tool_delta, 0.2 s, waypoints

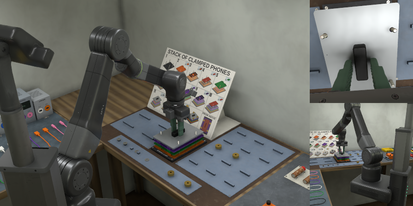R 26 965 1540, 0 100 0, 64 0 -77, 30. Camera 1038, -3 47 88, 100 7 0

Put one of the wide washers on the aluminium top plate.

R490499481500500500496
